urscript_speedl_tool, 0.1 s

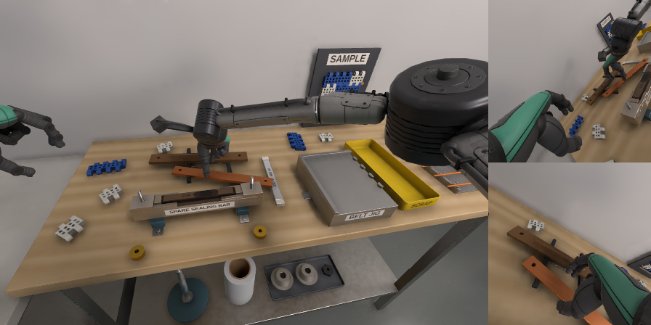R -89 398 478, -7 100 0, -1 0 100, 54, tips 15 12 125, 24 81 125, 6 81 126, -10 40 66, -22 39 60. L -360 252 321, 11 94 33, -30 35 -89, 50, tips 15 -14 124, 24 -79 125, 6 -80 126, -10 -40 66, -21 -39 59. Base. Head -12 31. Camera 1299, 2 63 78, 100 -3 0

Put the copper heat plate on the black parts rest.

speedl(in_tool([-0.041, -0.009, 0.000, -0.03, 0.05, 0.32]), a=5) # right
rq_move(112) # right
set_thumb([0.000, 0.000, 0.000]) # right
set_index([0.000, 0.000, 0.000]) # right
set_middle([0.000, 0.000, 0.000]) # right
set_ring([0.000, 0.000, 0.000]) # right
set_little([0.000, 0.000, 0.000]) # right
speedl(in_tool([0.000, 0.000, 0.000, 0.00, 0.00, 0.00]), a=5) # left
rq_move(122) # left
set_thumb([0.000, 0.000, 0.000]) # left
set_index([0.000, 0.000, 0.000]) # left
set_middle([0.000, 0.000, 0.000]) # left
set_ring([0.000, 0.000, 0.000]) # left
set_little([0.000, 0.000, 0.000]) # left
set_base([0.000, 0.000, 0.00])
set_head([0.00, 0.00])
